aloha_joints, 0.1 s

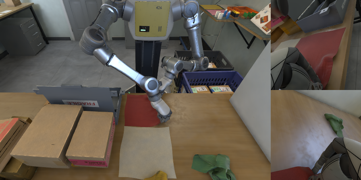R joints 80 28 -110 92 38 -32 73, 636 59 15, -3 -3 -100, 71 70 -5, 0, tips 17 40 134, 18 61 134, 7 47 71, -11 45 64. L joints 13 26 -47 128 18 -78 17, 459 52 15, 1 -1 -100, -71 71 -1, 0, tips 18 -46 133, 18 -58 134, 7 -48 68, -11 -46 60. Torso joints 698. Base. Camera 1099 -71 682, -72 -3 -69, -3 100 -1
[0.229, 0.451, -0.820, 2.240, 0.313, -1.366, 0.303, 0.00, 0.018, -0.046, 0.133, 0.018, -0.058, 0.134, 0.007, -0.048, 0.068, -0.011, -0.046, 0.060, 1.405, 0.493, -1.911, 1.613, 0.661, -0.555, 1.266, 0.00, 0.017, 0.040, 0.134, 0.018, 0.061, 0.134, 0.007, 0.047, 0.071, -0.011, 0.045, 0.064, 0.698, 0.000, 0.000, 0.000]

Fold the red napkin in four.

[0.229, 0.451, -0.820, 2.238, 0.313, -1.364, 0.302, 0.00, 0.018, -0.053, 0.131, 0.019, -0.051, 0.132, 0.007, -0.048, 0.069, -0.011, -0.046, 0.060, 1.402, 0.494, -1.913, 1.613, 0.660, -0.554, 1.264, 0.04, 0.016, 0.036, 0.135, 0.017, 0.067, 0.135, 0.006, 0.047, 0.077, -0.011, 0.044, 0.070, 0.698, 0.000, 0.000, 0.000]
